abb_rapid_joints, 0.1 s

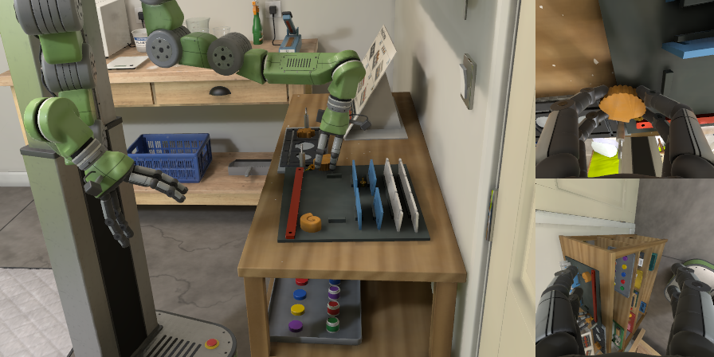R joints 56 -29 21 132 163 143 -117, 335 -313 129, 56 22 -80, -73 -32 -60, 126, tips 18 -74 147, 18 74 147, -18 74 147, -18 -74 147. L joints 4 3 69 19 135 128 -131, 513 225 37, -21 -3 -98, 16 -99 0, 37, tips 19 22 146, 18 -30 146, -18 -29 146, -18 33 146. Torso joints 779. Base. Camera 947 -1101 640, -38 82 -42, 92 39 -6
T_ROB_R: MoveAbsJ [56.5,-28.8,21.0,132.4,162.8,142.8,-117.2], vmax, fine, tool0;
T_ROB_R: g_MoveTo 126.1;
T_ROB_R: Set_thumb [18.4,-73.8,146.7];
T_ROB_R: Set_index [18.4,73.7,146.7];
T_ROB_R: Set_middle [-18.4,73.7,146.7];
T_ROB_R: Set_ring [-18.4,-73.6,146.7];
T_ROB_L: MoveAbsJ [4.2,2.9,68.7,18.8,135.2,128.3,-130.6], vmax, fine, tool0;
T_ROB_L: g_MoveTo 36.8;
T_ROB_L: Set_thumb [19.0,22.4,146.2];
T_ROB_L: Set_index [18.4,-30.5,146.1];
T_ROB_L: Set_middle [-18.4,-29.3,146.4];
T_ROB_L: Set_ring [-18.4,32.9,146.2];
Set_torso [778.9];
Set_base [0.0,0.0,0.0];

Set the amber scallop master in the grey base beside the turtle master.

T_ROB_R: MoveAbsJ [56.6,-28.9,21.0,132.4,162.8,142.9,-117.3], vmax, fine, tool0;
T_ROB_R: Set_index [18.4,73.6,146.7];
T_ROB_L: MoveAbsJ [4.0,1.6,71.4,18.9,134.0,129.9,-131.5], vmax, fine, tool0;
T_ROB_L: g_MoveTo 21.4;
T_ROB_L: Set_thumb [18.2,11.1,142.3];
T_ROB_L: Set_index [18.4,-14.6,142.2];
T_ROB_L: Set_middle [-18.4,-11.4,141.5];
T_ROB_L: Set_ring [-18.4,14.9,142.3];
